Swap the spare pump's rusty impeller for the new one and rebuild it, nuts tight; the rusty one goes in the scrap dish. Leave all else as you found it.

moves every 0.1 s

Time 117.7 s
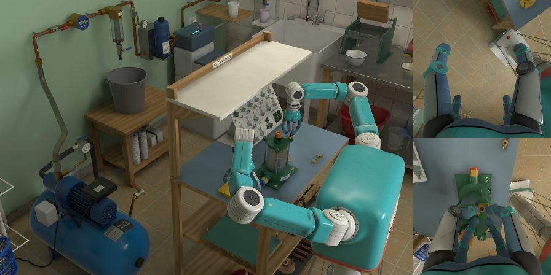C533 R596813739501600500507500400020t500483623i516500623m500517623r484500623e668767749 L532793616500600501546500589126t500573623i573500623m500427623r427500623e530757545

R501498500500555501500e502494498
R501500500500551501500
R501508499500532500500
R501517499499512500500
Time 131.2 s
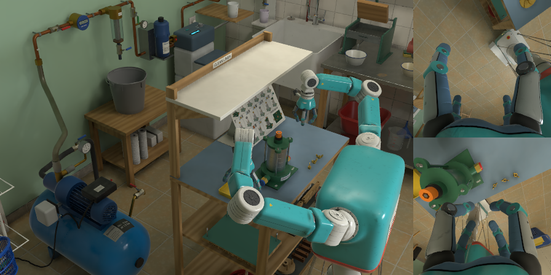C533 R608798741500600499593499464040t500473623i527500623m500527623r474500623e681764747 L532793616500600501546500589126t500573623i573500623m500427623r427500623e530757545

R452492487500530500500
R451497487500528500500
R453499488500526500500
R458501489501523500500
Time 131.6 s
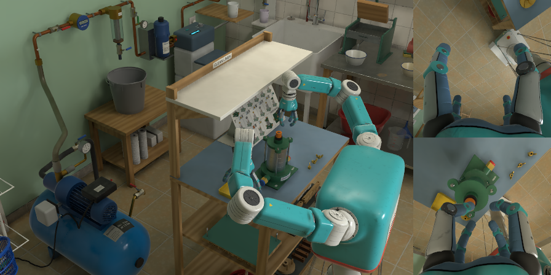C533 R588797735501600499571499430040t500473623i527500623m500527623r474500623e658765748 L532793616500600501546500589126t500573623i573500623m500427623r427500623e530757545

R473506492501515500500
R488511496500508501500
R497508499
hold
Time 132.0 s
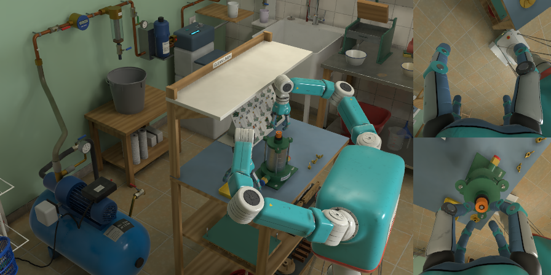C533 R582801733500600499563499422040t500473623i527500623m500527623r474500623e651766747 L532793616500600501546500589126t500573623i573500623m500427623r427500623e530757545

hold
hold
R501505500
R501513499
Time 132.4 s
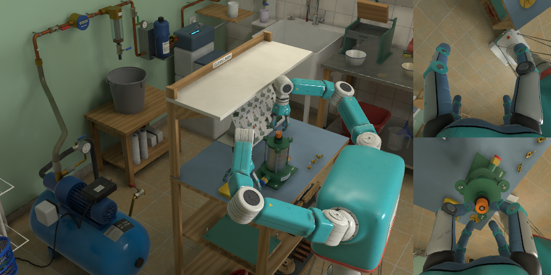C533 R582803733500600499563500422040t500473623i527500623m500527623r474500623e651766748 L532793616500600501546500589126t500573623i573500623m500427623r427500623e530757545

R501519499
R501521500501500500500
R501516500
R501509499
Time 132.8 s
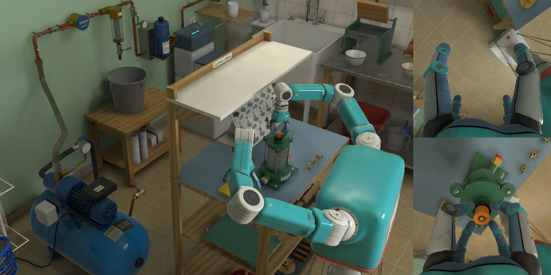C533 R582811733500600500563500422040t500473623i527500623m500527623r474500623e652769749 L532793616500600501546500589126t500573623i573500623m500427623r427500623e530757545

R500503499
hold
R501499500
hold
Rt500505500i497500501m500495500r505500500
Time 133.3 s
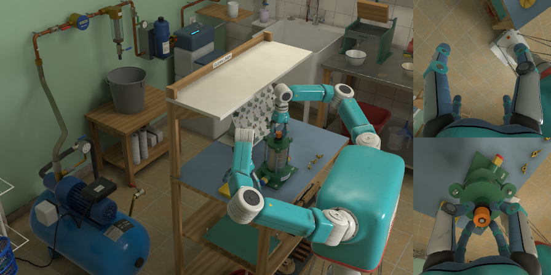C533 R582812733500600500563500422040t500473623i526500623m500527623r474500623e652770749 L532793616500600501546500589126t500573623i573500623m500427623r427500623e530757545

Rt500506500i496500501m500494500
Ri496500500r505500500
Rt500506500i494500500m500494500r506500500
Rt500505500i494500500m500494500r505500500
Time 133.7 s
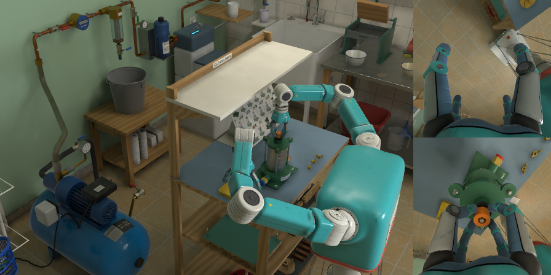C533 R582812733500600500563500422026t500481623i521500623m500520624r480500623e652770749 L532793616500600501546500589126t500573623i573500623m500427623r427500623e530757545

Rt500506500i495500500m500494500r506500500
Rt500501499i494500499m500499499r501500499
Rt500500499i494500499
hold
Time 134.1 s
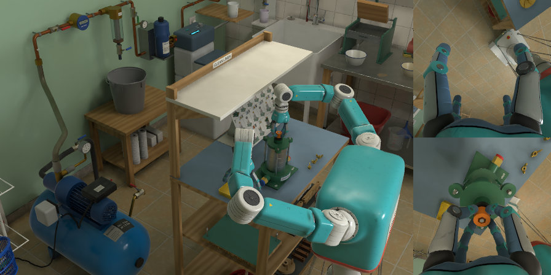C533 R582812733500600500563500422025t500481624i517500623m500520624r481500623e652770749 L532793616500600501546500589126t500573623i573500623m500427623r427500623e530757545

Rt500506498i495500498m500490497r508500497
Rt500510496i490500495m500485494r514500495
Rt500510496i489500494m500484494r515500494
R500498499i489500494
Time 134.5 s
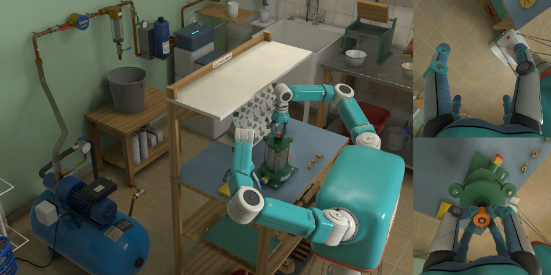C533 R582812733500600500563500422022t500483623i516500623m500518624r482500623e652770749 L532793616500600501546500589126t500573623i573500623m500427623r427500623e530757545

R501494499m500486494r513500494
R501487499
R501475500
R504466501
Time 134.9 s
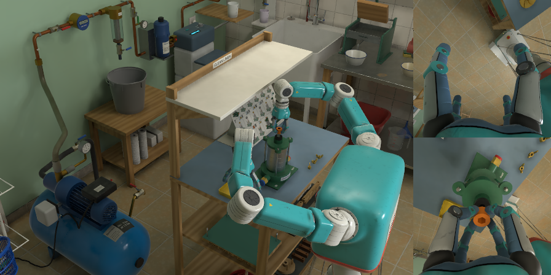C533 R582807733500600500563500422022t500483623i516500623m500518624r482500623e652768748 L532793616500600501546500589126t500573623i573500623m500427623r427500623e530757545

R515471508t500510496i488500494m500485493r514500494
R528482516e527492501
R539491524m501484493e539494501
R545496527t500510495m501484492r515500493
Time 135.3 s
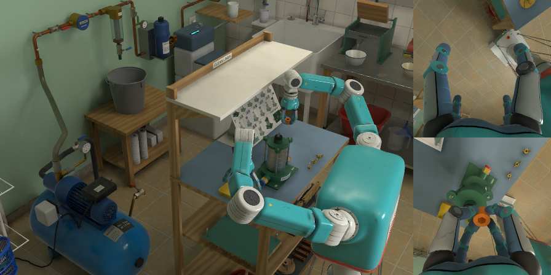C533 R595798742500600500563500422022t500483623i516500623m500518624r482500623e662764748 L532793616500600501546500589126t500573623i573500623m500427623r427500623e530757545

R547500529i487500494m501483492
R546504529t500511495m501483492
R545512528i487500493m501483492r516500492
R542519526i486500493m501483491
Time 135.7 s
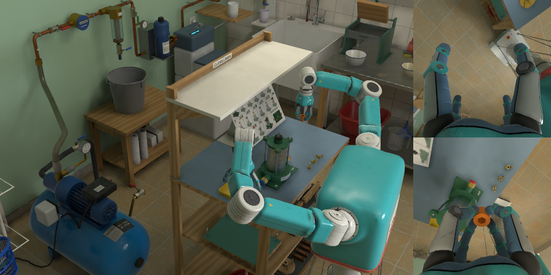C533 R614802755500600500563500422022t500483623i516500623m500518624r482500623e682765747 L532793616500600501546500589126t500573623i573500623m500427623r427500623e530757545

R539527524m501482491
R535533522
R532538520t500512494m501482491r517500492
R530539519m501482491r517500491
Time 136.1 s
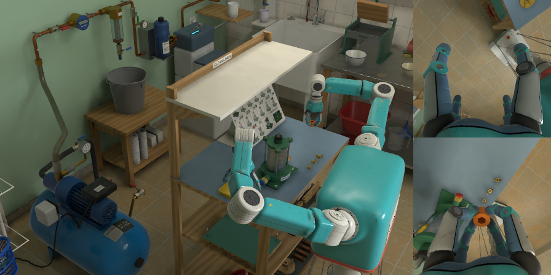C533 R628818765500600500563500422021t500483623i516500623m500518624r482500623e696765742 L532793616500600501546500589126t500573623i573500623m500427623r427500623e530757545

R530540519i485500492m501481490r518500491
R529540519m501481490
R529541519m501481490
R529541519m502481490
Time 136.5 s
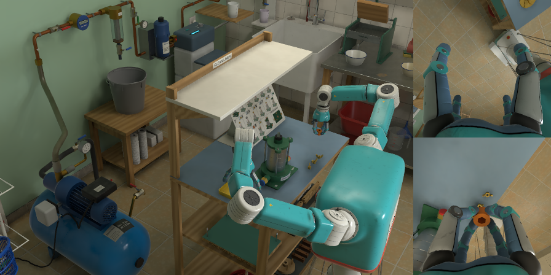C533 R639834773500600500563500422021t500483623i516500623m500518623r482500623e702764739 L532793616500600501546500589126t500573623i573500623m500427623r427500623e530757545

R529540518m502481490
R529541518m502481491
R523545514m502481491
R515547510m502481491
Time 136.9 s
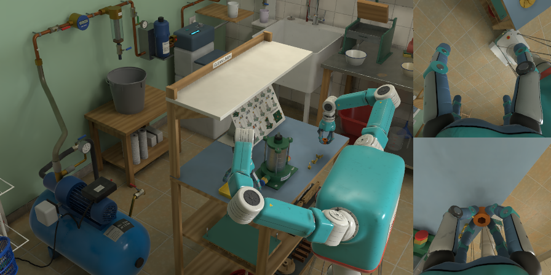C533 R651856781500600500563500422021t500483623i516500623m500518624r482500623e702766740 L532793616500600501546500589126t500573623i573500623m500427623r427500623e530757545

R508541505m502481490
R503531502i485500493m502481490
R501520500m502481490
R500511499t500513494m502481490
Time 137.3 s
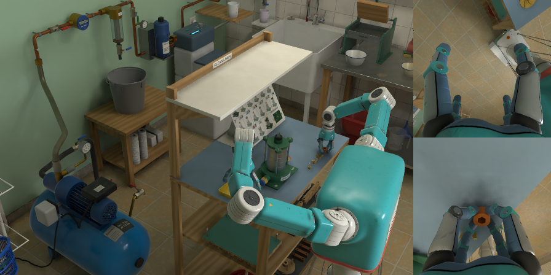C533 R652868782500600500563500422021t500483623i516500623m500518624r482500623e698771744 L532793616500600501546500589126t500573623i573500623m500427623r427500623e530757545

R500504499m502481490
Rm502481490
Rm503481490
Rm503481490
Rt500510495i489500494m502485493r514500493
Rt500503498i496500498m501495498r505500498
R500499500t500499500i501500500m500501500r499500500
Rt500498500i502500500m500502500r498500500
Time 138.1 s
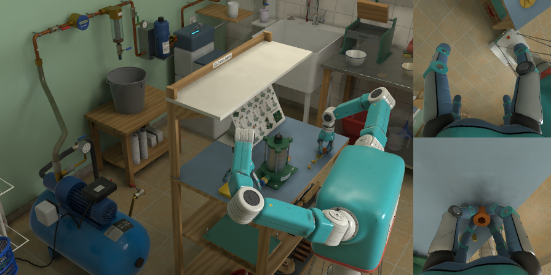C533 R652869782500600500563500422023t500483623i516500623m500519624r482500623e698772744 L532793616500600501546500589126t500573623i573500623m500427623r427500623e530757545

R500497500t500497500i503500500m500503500r497500500
R501490500t500496500i504500500m500504500r496500500
R500480499t500488500i512500500m500511500r489500500
R497465497t500484500i518500500m500516499r484500500
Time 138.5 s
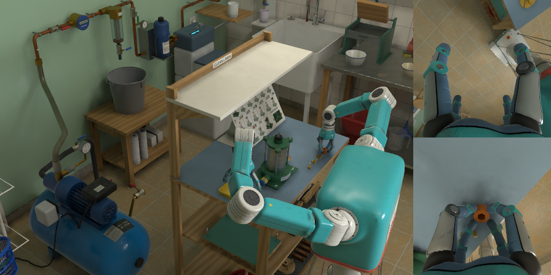C533 R652865782500600500563500422034t500477624i522500623m500524624r477500623e699770743 L532793616500600500546500589126t500573623i573500623m500427623r427500623e530757545

R493454494i515500500m500513499
R485452489
R478455485
R474457482
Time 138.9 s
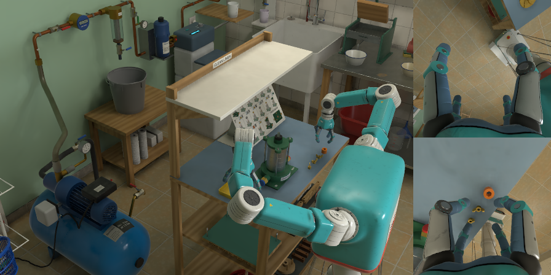C533 R646846777500600500563500422059t500464623i536500623m500536623r464500623e702765739 L532793616500600501546500589126t500573623i573500623m500427623r427500623e530757546

R472458481
R471459481
R471459481
R471459481
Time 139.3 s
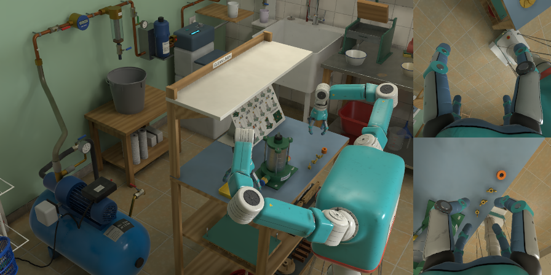C533 R634828769500600500563500422060t500464623i537500623m500537623r463500623e700764740 L532793616500600500546500589126t500573623i573500623m500427623r427500623e530757545

R471459480
R471460479
R470462479e475500511
R466466477e469497511
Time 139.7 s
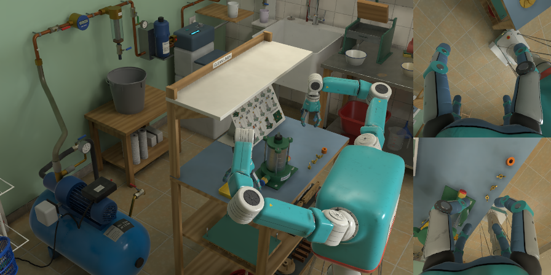C533 R621811760500600500563500422060t500464623i537500623m500537623r463500623e692765745 L532793616500600501546500589126t500573623i573500623m500427623r427500623e530757545

R462472476500499500500
R459480474
R457488472
R456493471
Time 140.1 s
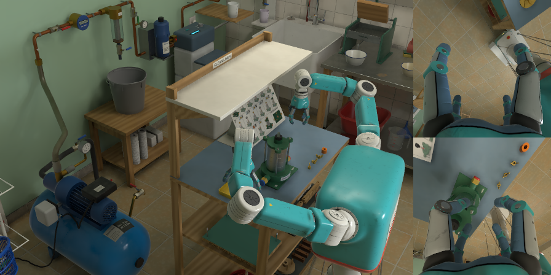C533 R603802748500600500564500423060t500464623i537500623m500537623r463500623e674765748 L532793616500600500546500589126t500573623i573500623m500427623r427500623e530757545

R456497471
R458499472
R462501475
R475506483
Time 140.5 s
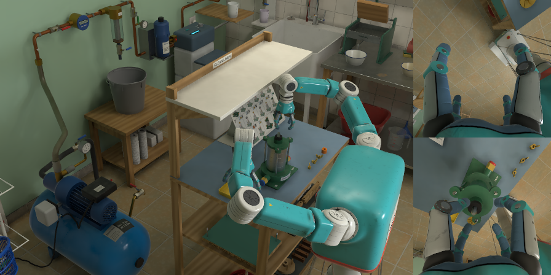C533 R585802736500600500564500423060t500464623i537500623m500537623r463500623e655766748 L532793616500600501546500589126t500573623i573500623m500427623r427500623e530757545

R488511491
R497508497
hold
hold
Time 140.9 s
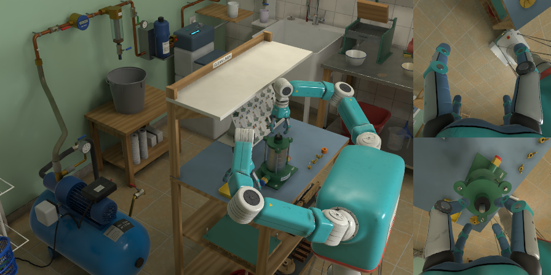C533 R582805733500600500564500423060t500464623i537500623m500537623r463500623e651767748 L532793616500600501546500589126t500573623i573500623m500427623r427500623e530757545

hold
R501506500t500505500i496500500m500496500r505500500
R502514500i495500500m500495500
R502519500499501500500t500506500i495500500r506500500
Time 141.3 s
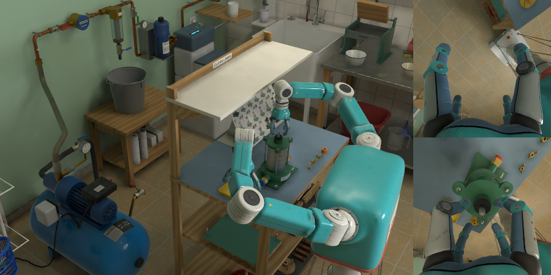C533 R582808733500600500564500423054t500467623i534500623m500534623r466500623e652768748 L532793616500600501546500589126t500573623i573500623m500427623r427500623e530757545

R502520500t500506500i495500500m500495500r506500500
R501516500t500506500i495500500m500495500r506500500
R501510500t500506500i495500500r506500500
Rt500506500i495500500m500495500r506500500
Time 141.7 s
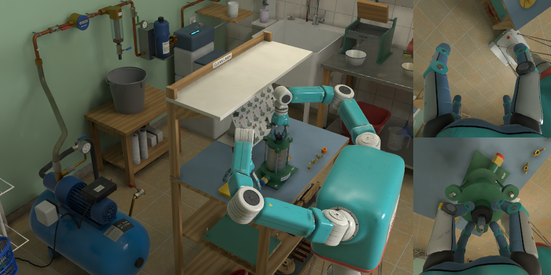C533 R582816733500600499563499422042t500474623i528500623m500529623r472500623e653771749 L532793616500600501546500589126t500573623i573500623m500427623r427500623e530757545

R501500500t500506500i495500500m500496500r506500500
Rt500506500i495500500m500496500r506500500
Rt500500499i495500500m500495500r503500500
R501499499t500499499i495500500r501500499
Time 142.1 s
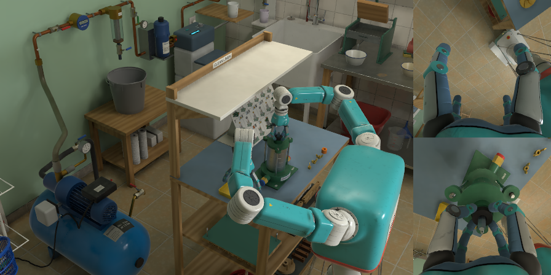C533 R582816734500600499563499422033t500478624i523500623m500525623r476500624e653771749 L532793616500600501546500589126t500573623i573500623m500427623r427500623e530757545

Ri495500500m500501500
R501498500t500501500i499500500m500499500r503500499
R501495500t500506498i493500497m500492497r510500497
R501488499t500510496i487500493m500485494r517500493
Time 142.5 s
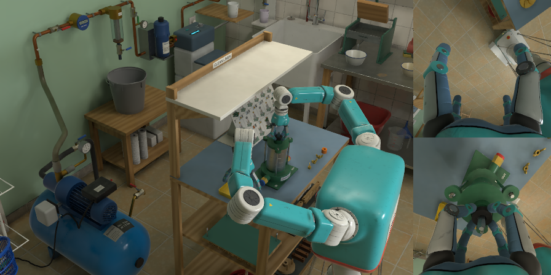C533 R582816734500600499563499422033t500478623i521500624m500524623r476500624e653771749 L532793616500600501546500589126t500573623i573500623m500427623r427500623e530757545

R501476499t500512494i483500491m500482492r520500491
R501464499t500511495i484500492m500484493e499485496
R503458501i485500493
R508460505
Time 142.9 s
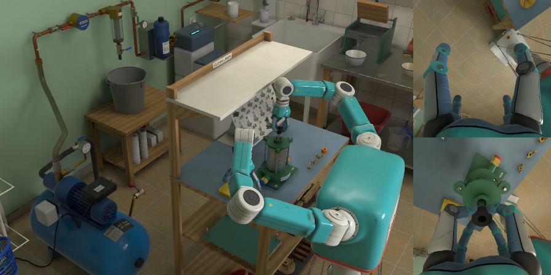C533 R582802734500600499563500422030t500479622i520500622m500523623r477500623e652766748 L532793616500600501546500589126t500573623i573500623m500427623r427500623e530757545

R518473516
R529487526
R536495533
R537499535
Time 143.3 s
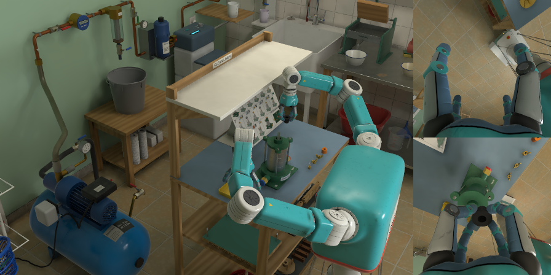C533 R593795744500600499563499422030t500479622i520500622m500523623r477500623e662764748 L532793616500600501546500589126t500573623i573500623m500427623r427500623e530757545

R537504535
R537509534
R534519531
R530529528
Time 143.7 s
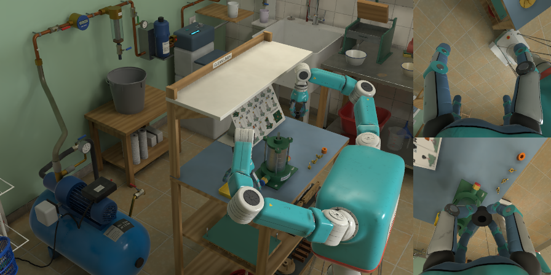C533 R606798758500600499563500422030t500479622i520500622m500523623r477500623e677766748 L532793616500600501546500589126t500573623i573500623m500427623r427500623e530757545

R523537523
R518542518501500500500
R516546515
R515547513i486500494
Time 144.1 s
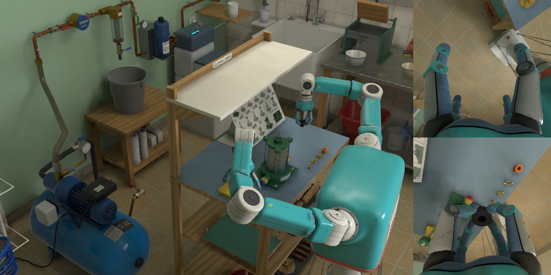C533 R616819769500600500563500422030t500479622i520500622m500523623r477500623e686768747 L532793616500600501546500589126t500573623i573500623m500427623r427500623e530757545

R514547513
R514547513
R514547513
R513546512
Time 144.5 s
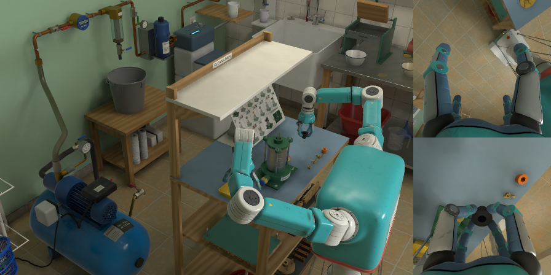C533 R621837774500600500563499422030t500479622i520500622m500523623r477500623e688772748 L532793616500600501546500589126t500573623i573500623m500427623r427500623e530757545

R509548510e495511504
R506547506e491511505
R503538503
R502529501
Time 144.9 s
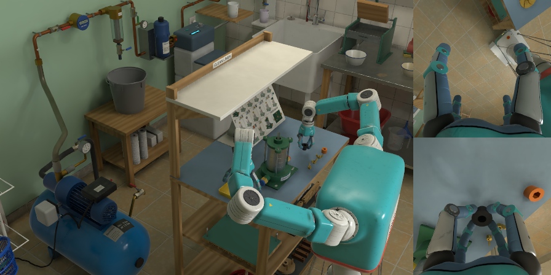C533 R625858778500600499563499422030t500479622i520500622m500523623r477500623e685777749 L532793616500600501546500589126t500573623i573500623m500427623r427500623e530757545

R501518500
R501510499
R500504499
hold
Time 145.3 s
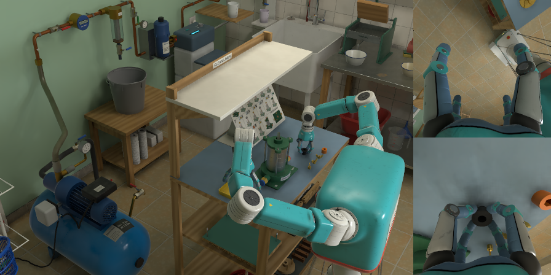C533 R625866778500600500563500422030t500479622i520500622m500523623r477500623e684779750 L532793616500600501546500589126t500573623i573500623m500427623r427500623e530757545

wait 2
Rt500505498i493500497m500492497r510500496
R501498500t500499500i499500500m500499500r501500500
Rt500498500i501500500m500501500r499500500
R500497500t500498500i503500500m500503500r497500500
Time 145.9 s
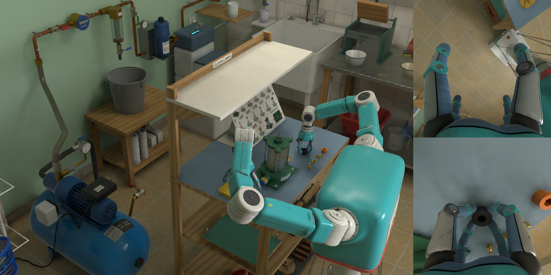C533 R625866778500600500563500422033t500477623i521500623m500524623r476500624e684779750 L532793616500600501546500589126t500573623i573500623m500427623r427500623e530757545

R500490500t500497500i504500500m500504500r497500500
R500480499t500493500i510500500m500508500r492500499
R499465497t500485500i516500500m500515500r486500499
R497453495i514500500m500512500
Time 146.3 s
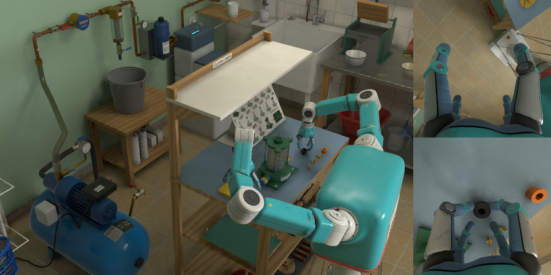C533 R625858777500600500563500422049t500470623i530500623m500532623r469500623e686776749 L532793616500600500546500589126t500573623i573500623m500427623r427500623e530757545

R493449491t500491500i510500500r491500500
R489450487
R486450485
R485450485
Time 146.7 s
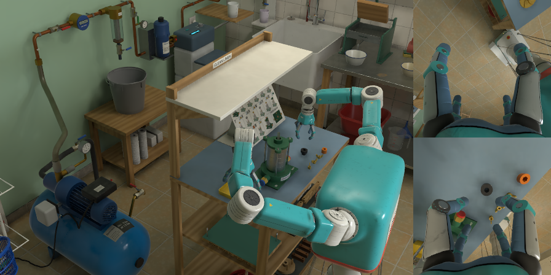C533 R620836773500600500563500422065t500461623i539500623m500540623r460500623e688771747 L532793616500600500546500589126t500573623i573500623m500427623r427500623e530757546

R486450485
R485451484
R483453482
R480455479
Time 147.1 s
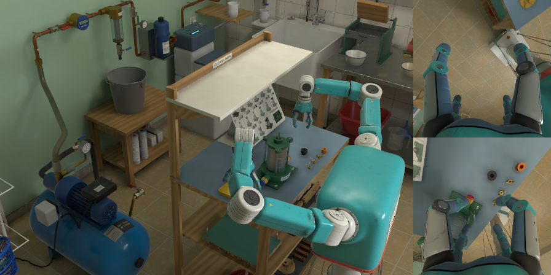C533 R613815766500600500563500422065t500461623i539500623m500540623r460500623e684768748 L532793616500600501546500589126t500573623i573500623m500427623r427500623e530757545

R475463474e477492503
R469471469
R466483466
R464492464
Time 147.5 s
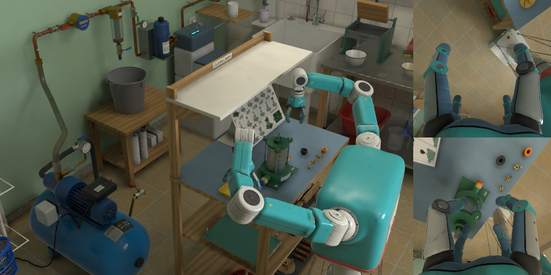C533 R601803753500600500563500422065t500461623i539500623m500540623r460500623e671766749 L532793616500600501546500589126t500573623i573500623m500427623r427500623e530757545

R463496463
R463498464
R468503469
R475508476
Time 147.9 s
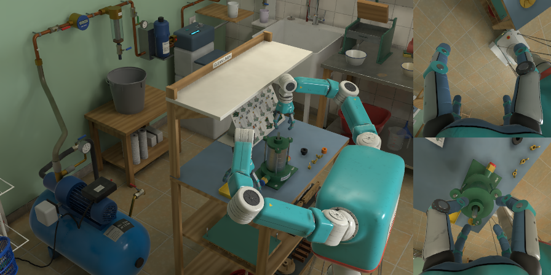C533 R585803737500600500563500422065t500461623i539500623m500540623r460500623e655766748 L532793616500600501546500589126t500573623i573500623m500427623r427500623e530757545

R487514486
R497516495
R501511499
hold
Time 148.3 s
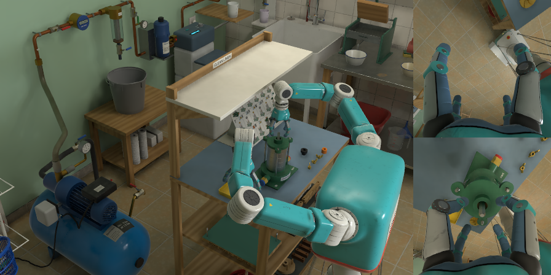C533 R582809733500600500563500422065t500461623i539500623m500540623r460500623e652768748 L532793616500600501546500589126t500573623i573500623m500427623r427500623e530757545

hold
hold
R501506500t500504500i496500500m500496500r504500500
R501514500i495500500m500495500r505500500
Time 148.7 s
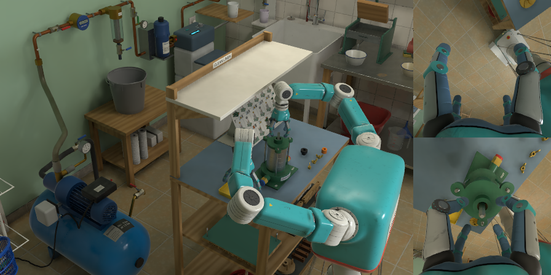C533 R582810733500600500563500422064t500462623i539500623m500539623r461500623e652769749 L532793616500600501546500589126t500573623i573500623m500427623r427500623e530757545

R501519500t500504500r505500500
R502520500t500504500i495500500m500495500r505500500
R502516500t500504500i495500500m500495500r505500500
R501510500t500504500i495500500m500495500r505500500
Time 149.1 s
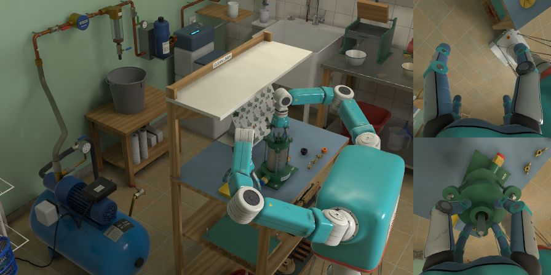C533 R582819733500600500563500422053t500467623i533500623m500533623r467500623e653772749 L532793616500600501546500589126t500573623i573500623m500427623r427500623e530757545

Rt500504500i495500500m500495500r505500500
R500500499t500504500i495500500m500495500r505500500
Rt500504500i495500500m500495500r505500500
Rt500504500i495500500m500495500r505500500
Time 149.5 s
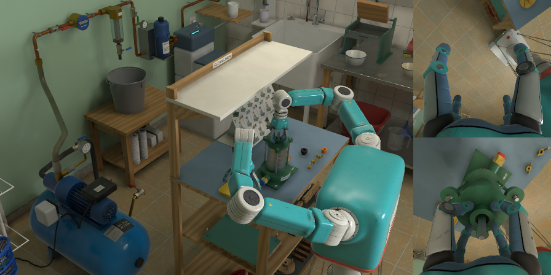C533 R582820733500600500563500422043t500472623i527500623m500528623r472500623e653773750 L532793616500600501546500589126t500573623i573500623m500427623r427500623e530757545

Rt500504500i495500500m500495500r505500500
Rt500504500i495500500m500500499r505500500
Rt500504498i492500497m500491497r508500497
Rt500514493i478500489m500477489r522500489
Rt500523488i467500479m500465480r534500479
